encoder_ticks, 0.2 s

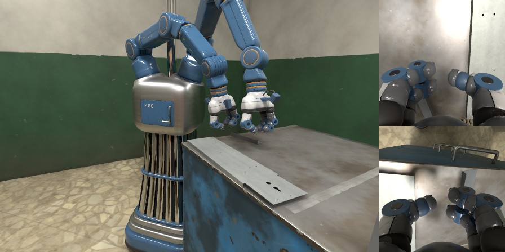R joints -59 89 -12 57 19 46 -95, 328 364 60, -12 21 -97, -74 63 23, 14, tips 0 -19 108, 15 18 109, -15 17 109. L joints 8 47 -43 102 42 18 59, 424 484 81, 16 14 -98, 67 -74 0, 14, tips 0 19 108, 15 -17 109, -15 -17 109. Torso joints 237. Camera 1088 472 257, -92 -30 -26, -32 95 1
1376,3065,1912,2693,2265,2569,972,14,0,-19,108,15,18,109,-15,17,109,2141,2582,1564,3208,2523,2256,2725,14,0,19,108,15,-17,109,-15,-17,109,237

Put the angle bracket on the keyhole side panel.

1344,3085,1930,2681,2256,2567,976,14,0,-19,108,15,18,110,-15,17,110,2144,2588,1560,3190,2518,2278,2728,15,0,19,108,15,-18,109,-15,-17,109,237
